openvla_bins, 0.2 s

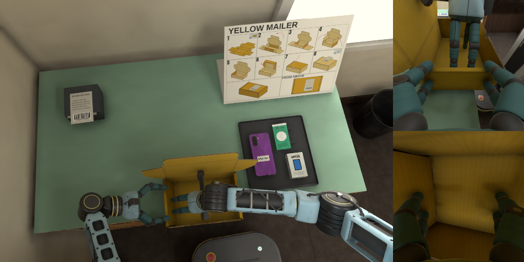R -11 238 1050, -28 27 92, 95 -4 30, 112, tips 19 -63 132, 19 66 131, -19 68 130, -19 -62 134. L -107 230 1016, 90 4 43, 10 94 -31, 78, tips 19 47 131, 19 -47 131, -19 -53 130, -19 51 130. Base. Camera 1104, 1 -32 -95

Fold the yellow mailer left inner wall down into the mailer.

130 128 128 128 128 128 255 128 126 127 128 128 128 128 127 128 128 127 127 128 128 128 128 128 128 179 128 128 128 128 128 128 128 130 128 128 126 128 128 128 128
